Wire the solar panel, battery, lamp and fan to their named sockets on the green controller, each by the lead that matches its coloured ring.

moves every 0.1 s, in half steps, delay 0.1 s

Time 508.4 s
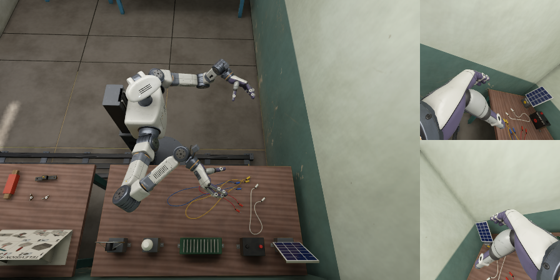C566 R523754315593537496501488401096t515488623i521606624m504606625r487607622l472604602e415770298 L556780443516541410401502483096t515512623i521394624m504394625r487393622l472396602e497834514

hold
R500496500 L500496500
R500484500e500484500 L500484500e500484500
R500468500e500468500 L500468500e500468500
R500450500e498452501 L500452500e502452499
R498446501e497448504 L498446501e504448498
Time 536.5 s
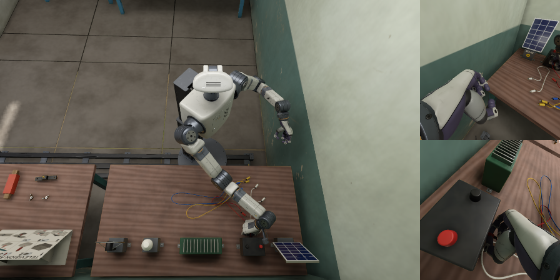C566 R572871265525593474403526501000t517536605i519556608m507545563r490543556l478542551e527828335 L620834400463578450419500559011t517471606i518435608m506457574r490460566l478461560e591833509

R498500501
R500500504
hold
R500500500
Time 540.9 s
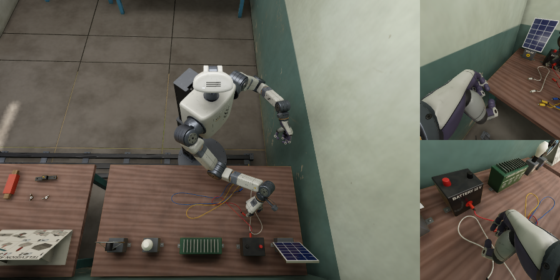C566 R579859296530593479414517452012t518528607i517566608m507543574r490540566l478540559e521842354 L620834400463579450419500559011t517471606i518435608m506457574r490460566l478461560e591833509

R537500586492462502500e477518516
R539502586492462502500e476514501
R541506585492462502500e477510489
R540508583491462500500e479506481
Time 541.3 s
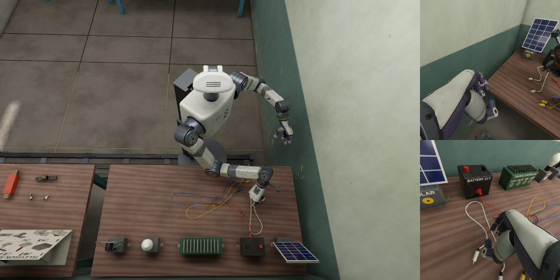C566 R587859313534592482429512430012t518528607i517566608m507543574r490540566l478540559e517846358 L620834400463579450419500559011t517471606i518435608m506457574r490460566l478461560e591833509

R538510579493462499500e482502478
R533510564493464499500e485500479
R525510548496470500500e488500486
R515506529497480499500
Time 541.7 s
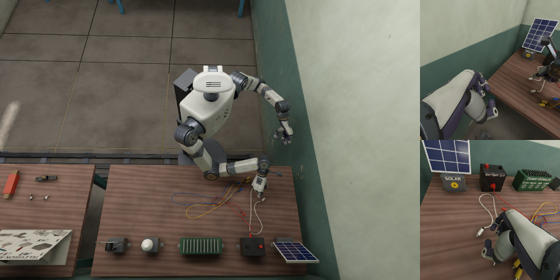C566 R595861328538591485449507414012t518528607i517566608m507543574r490540566l478540559e513847355 L620834400463579450419500559011t517471606i518435608m506457574r490460566l478461560e592833509

R508502516499488498500
hold
hold
hold
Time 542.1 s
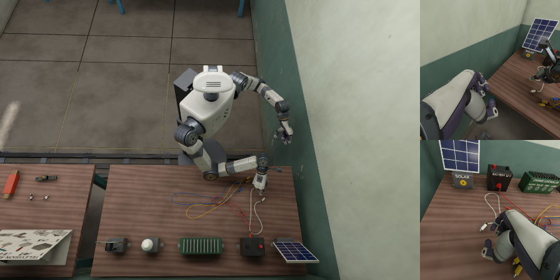C566 R596861331539591487456507411012t518528607i517566608m507543574r490540566l478540559e512847354 L620834400463579450419500559011t517471606i518435608m506457574r490460566l478461560e591833509

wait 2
B501501495
B503502485
B505504471
R502502499 B507506457
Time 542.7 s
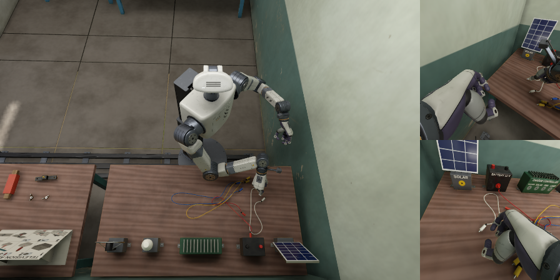C566 R595861330539591486454507411012t518528607i517566608m507543574r490540566l478540559e511847354 L620834398463579451420500561011t517471606i518435608m506457574r490460566l478461560e593833507

B509508445
B511510436
B512512428
B512513423
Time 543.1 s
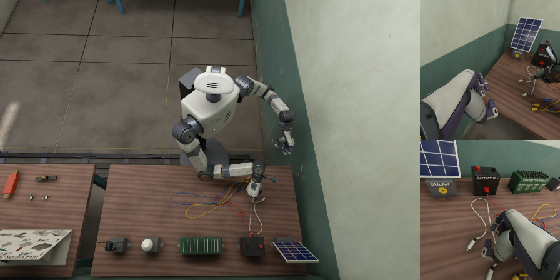C566 R583861317537591481441507419012t518528607i517566608m507543574r490540566l478540559e504847353 L618834380456579457430500572011t517471606i518435608m506457574r490460566l478461560e608833493

B511514422
B510515423
B509515426
B508513433
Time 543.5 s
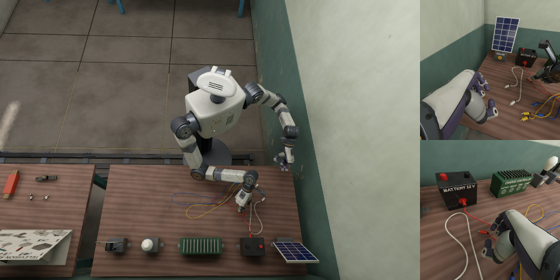C566 R563861302532591473425507434012t518528607i517566608m507543574r490540566l478540559e494847355 L611834357447579468448500585011t517471606i518435608m506457574r490460566l478461560e626833469

B506512442
B504510452
B503507465
B502504480
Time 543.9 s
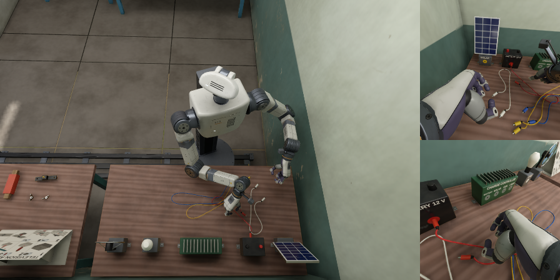C566 R545861295527591468415507448012t518528607i517566608m507543574r490540566l478540559e486847360 L602834340442579478463500593011t517471606i518435608m506457574r490460566l478461560e636833448

hold
hold
hold
hold
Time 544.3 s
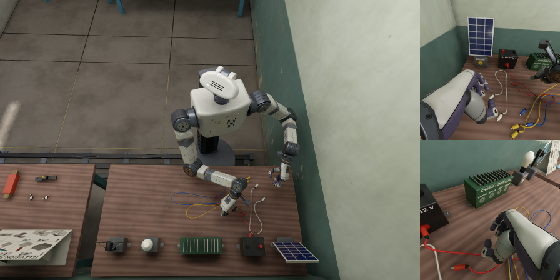C566 R542861294525591467413507451012t518528607i517566608m507543574r490540566l478540559e485847361 L600834338442579479467500594011t517471606i518435608m506457574r490460566l478461560e637833444

hold
R518496513498490501500
R535490529496480502500
R549490538494474501500
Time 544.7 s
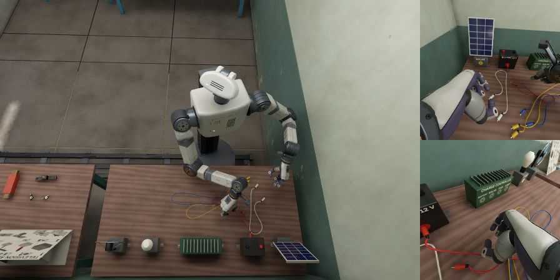C566 R543861295526591468414506449012t518528607i517566608m507543574r490540566l478540559e485847361 L600834338442579479467500594011t517471606i518435608m506457574r490460566l478461560e637833444

R551496534494474501500
R554510526494474501500
R551524517495474503500e501500502
R541536501494474501500
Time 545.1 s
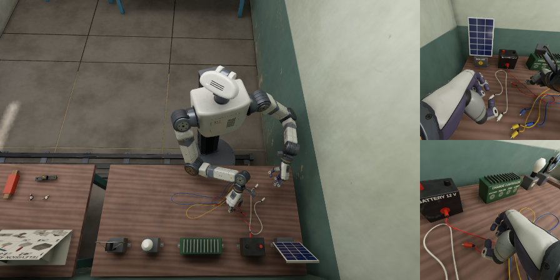C566 R553860302531590469424503435012t518528607i517566608m507543574r490540566l478540559e486848363 L600834338442579479467500594011t517471606i518435608m506457574r490460566l478461560e637833444

R529538490496478500500
R516530487497484499500
R508518494
R503508496500496500500
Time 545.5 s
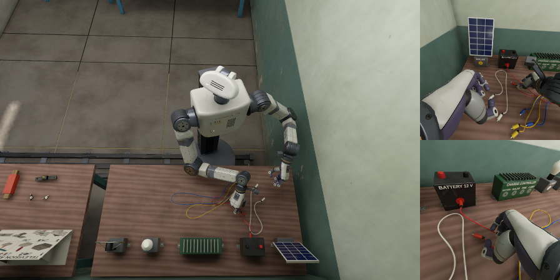C566 R560867301534589471435500424012t518528607i517566608m507543574r490540566l478540559e485848362 L600834338442579479467500594011t517471606i518435608m506457574r490460566l478461560e637833444

R502502499500498500500
hold
R500500500
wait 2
R507514487
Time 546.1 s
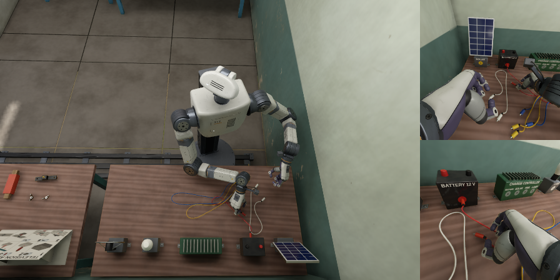C566 R560868301535589471436500423012t518528607i517566608m507543574r490540566l478540559e484848362 L600834338442579479467500594011t517471606i518435608m506457574r490460566l478461560e637833444

R512526476
R515534472
R513534478
R511534486497500499500
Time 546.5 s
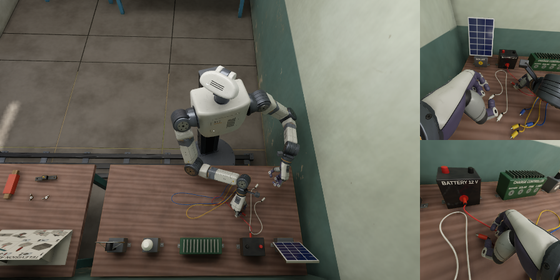C566 R562872297535589471436500423012t518528607i517566608m507543574r490540566l478540559e486847362 L600834338442579479467500594011t517471606i518435608m506457574r490460566l478461560e637833444

R507530492
R504526498
R502520499e496500497
hold
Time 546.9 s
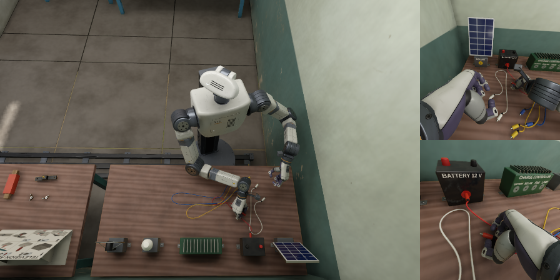C566 R564878295535589470436499423012t518528607i517566608m507543574r490540566l478540559e487847362 L600834338442579479467500594011t517471606i518435608m506457574r490460566l478461560e637833444

hold
hold
Rt500505500i501495501
hold
Ri501495500
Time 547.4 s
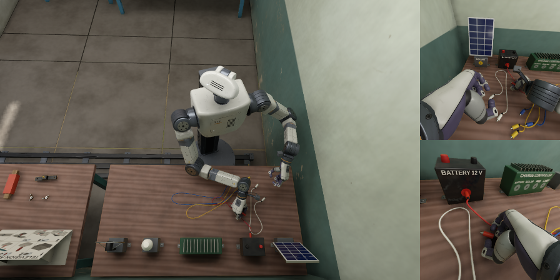C566 R564880295535589470436499423010t518529607i518565608m507543574r490540566l478540559e487847362 L600834338442579479467500594011t517471606i518435608m506457574r490460566l478461560e637833444

Ri501494500
Rt500501500i500494500
Rt500502500i500495500
Rt500503499i500494499
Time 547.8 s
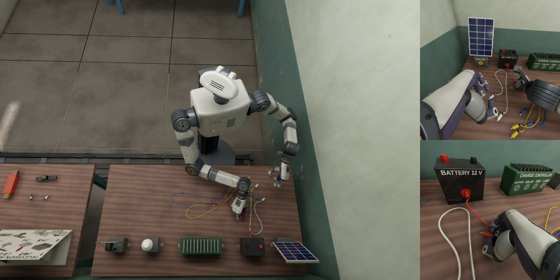C566 R564880295535589470436499423003t518533607i519558609m507543574r490540566l478540559e487847362 L600834338442579479467500594011t517471606i518435608m506457574r490460566l478461560e637833444

Rt500503498i501494497
Rt501513492i503486491m500500497r500500498l501500498
Rt503522486i505479484r500500497
Rt503524484i505478483m500500497l501500497
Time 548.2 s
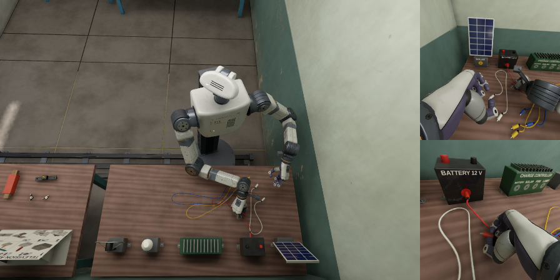C566 R564880295535589470436499423000t517534606i519556608m507543573r490540566l479540559e487847362 L600834338442579479467500594011t517471606i518435608m506457574r490460566l478461560e637833444

Rm500500497r500500497
Ri505477483m500500497r500500497l500500498
Rm500500497r500500497l500500498
R500502500t503524484m500500497r500500497l500500498
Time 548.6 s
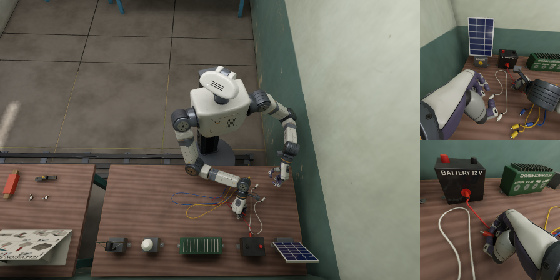C566 R564880295535589470436499423000t518536606i519556608m507543569r491540562l479540556e487847362 L600834338442579479467500594011t517471606i518435608m506457574r490460566l478461560e637833444

hold
Ri505476481m500500497r500501497l500501498
R500502500
R500494500502504499500
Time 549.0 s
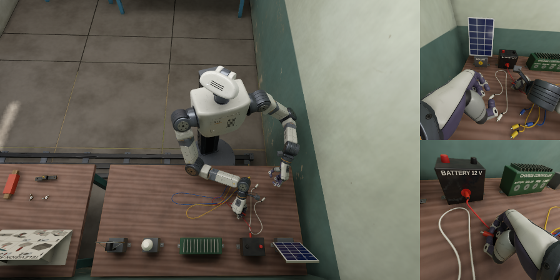C566 R564879295535589470436499423000t518536606i519556608m507543566r491540559l479540553e487847362 L600834338442579479467500594011t517471606i518435608m506457574r490460566l478461560e637833444

R498482501504510498500m500501498r499501499l500501498
R492462497505520497500t503523485i505477483r499501499e515488486
R480448497507530496500t502519488i504480486m500501498r499501498e515480472
R461440493509534495500t502515492i503484490m500501498r500501498l500501499e507484474
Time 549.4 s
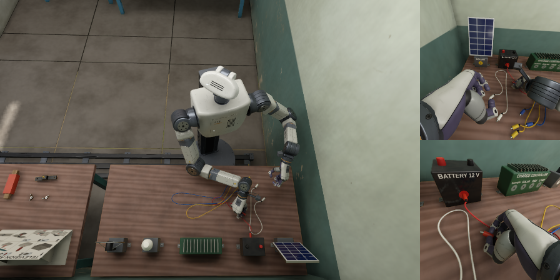C566 R563876295534589470431502427000t518536606i519555609m507544563r490541557l478541551e489847361 L600834338442579479467500594011t517471606i518435608m506457574r490460566l478461560e637833444

R439444491511536495500t502516491i504483489r500501499e497492486
R422458484511538495500t502519489i504481487m500501500r500502500e485500492
R414472481510538493500t503521486i505480485m500500501e478502496
R410488478508536494500t503523484i505478483e472506498
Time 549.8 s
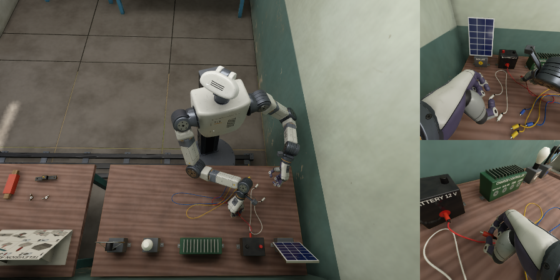C566 R552865293530590468416509446000t518535607i519555609m507545561r490542555l478542550e488845357 L600834338442579479467500594011t517471606i518435608m506457574r490460566l478461560e637833444

R410496474507536492500t503524484i505477482e471506501
R412508469507536492500e473506500
R418514463507536492500e479502497
R424522453507536492500t503523485i505478483e485498492
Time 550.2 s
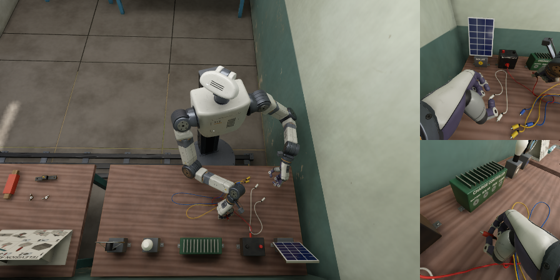C566 R534864288527590466406517470000t518535607i519555609m507545562r490543556l478542550e482846357 L600834338442579479467500594011t517471606i518435608m506457574r490460566l478461560e637833444

R436526445504536491500t502519488i504482487m500500499r500500499e495492485
R457526446504534491500t502514492i503485491r500501499l500500499
R478522453503530492500t502513493i503487492r500500499
R493512468502520495500t501514492i503486491l500500501
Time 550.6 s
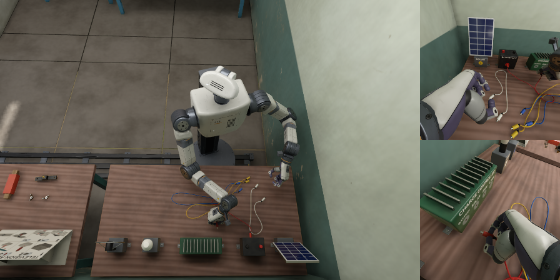C566 R521869278524590463403523494000t518535607i519555609m507545562r490544555l478542550e481845355 L600834338442579479467500594011t517471606i518435608m506457574r490460566l478461560e637833444

R497506481501510497500m500500501
R498502492500504500500t501515491i503485490r500500501
R499502498500502500500t502516491
hold
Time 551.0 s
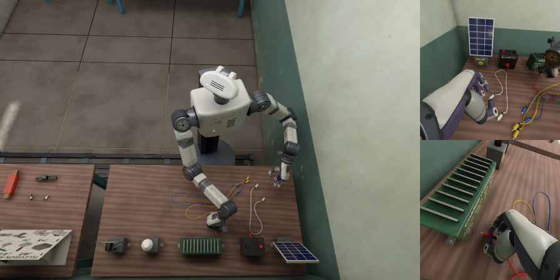C566 R520871273523590462403526504000t517535607i519555609m507545562r490543555l478542551e484843352 L600834338442579479467500594011t517471606i518435608m506457574r490460566l478461560e637833444

hold
hold
R499498494504500500500
R497496486506498499500
R496494479508498498500
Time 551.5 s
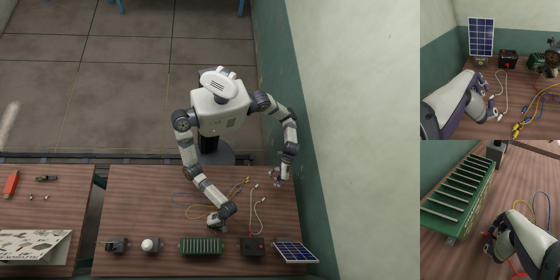C566 R520871273522590463403526505000t517535607i519555609m507545562r490543556l478542551e484842352 L600834338442579479467500594011t517471606i518435608m506457574r490460566l478461560e637833444

R498496479506498499500
R499498480
R501500484
R500500487
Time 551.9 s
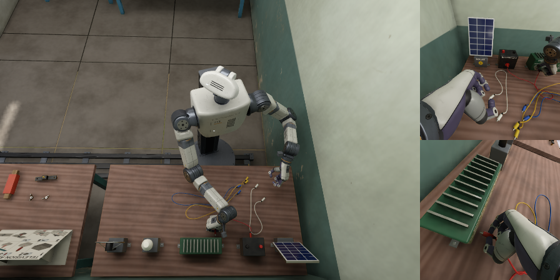C566 R520870269523591467404526504000t517535607i519555609m507545562r490543556l478542551e486839349 L600834338442579479467500594011t517471606i518435608m506457574r490460566l478461560e637833444

R501500488
R499498489
R500498491
R501500488
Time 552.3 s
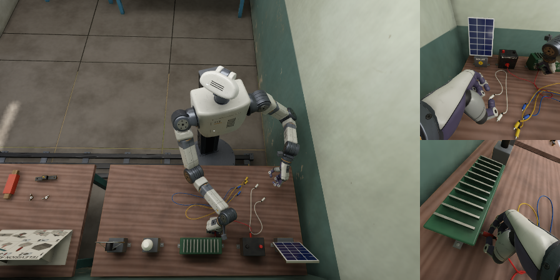C566 R520870267523591467404526504000t517535607i519555609m507545562r490543556l478542551e486838347 L600834338442579479467500594011t517471606i518435608m506457574r490460566l478461560e637833444

R502500486t503517490i503483489
R500500482t503519488i504481487
R500498482t504521486i505479484
Rt504523484i505478482
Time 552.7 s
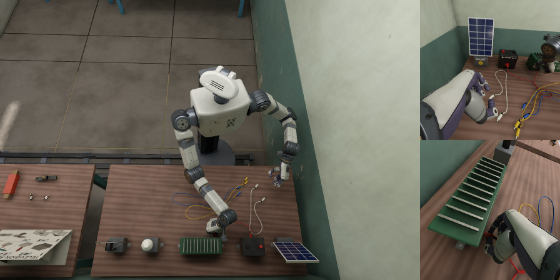C566 R520870265523591467404526505000t517535607i519555609m507545562r490543556l478542551e487837346 L600834338442579479467500594011t517471606i518435608m506457574r490460566l478461560e637833444

Rt505525482i506476480
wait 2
R499500489
hold
R498500492
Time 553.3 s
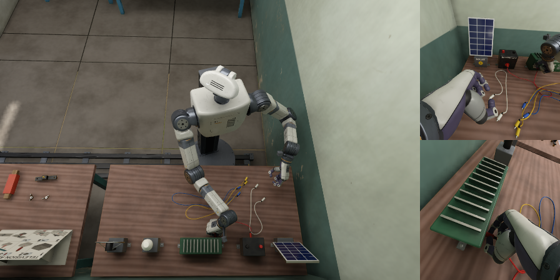C566 R520871264523591467404526504000t517536606i518555609m507545562r490543556l478542551e487836346 L600834338442579479467500594011t517471606i518435608m506457574r490460566l478461560e637833444

R498500496
R498500501
R500500504
R499500503
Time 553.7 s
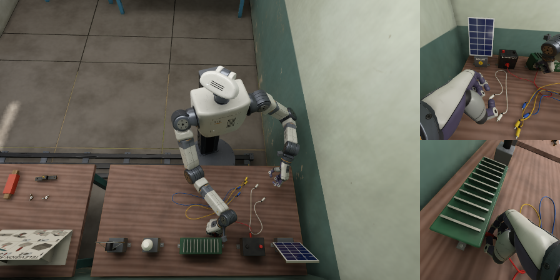C566 R520871264524591467404526504000t517536607i519555609m507545562r490543556l478542551e487837346 L600834338442579479467500594011t517471606i518435608m506457574r490460566l478461560e637833444

R499500498
hold
Rt503522486i505479484
Rt503518489i504482487l501500499
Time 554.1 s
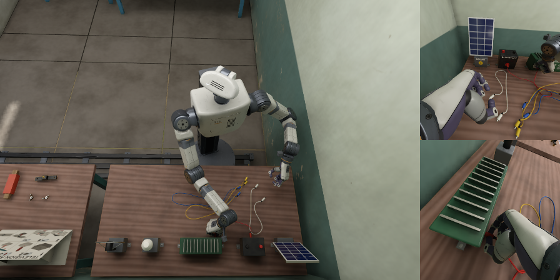C566 R520871265523591467404526504000t518535607i519555609m507545562r490543556l478542551e487837346 L600834338442579479467500594011t517471606i518435608m506457574r490460566l478461560e637833444

hold
Rt503521487i505480485
Rt501511494i502489493
Rt500501500i500499500l500500501
Rt500498500i499502500
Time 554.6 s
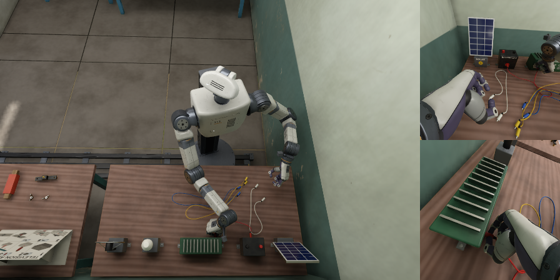C566 R520871265523591467404526504000t517535607i519555609m507545562r490543556l478542550e487837346 L600834338442579479467500594011t517471606i518435608m506457574r490460566l478461560e637833444

Rt500496500i498504499
Rt500490499i498511498m500499503r500499502l500499501
Ri498511498m500499506r500498506l501498504
Rt500497499i499506499r500499504l500499503
